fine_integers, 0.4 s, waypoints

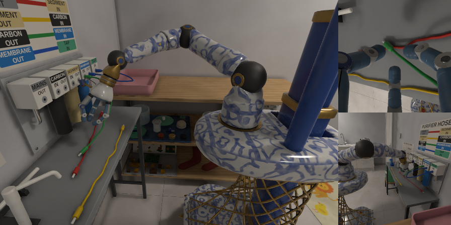R 634 37 889, 40 42 -81, -48 -66 -58, 28, tips 0 -22 146, 19 10 146, -19 11 147. Base. Camera 297 602 1226, 5 -89 -46, -100 -6 1
63443,3736,88908,-24187,8262,-3432,2774,0,-2215,14637,1880,1045,14646,-1895,1106,14666,0,0,0

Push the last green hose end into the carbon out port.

63431,6631,83986,-24908,6811,-2128,2805,0,-2225,14636,1957,1058,14622,-1922,1046,14662,-6,4,-1
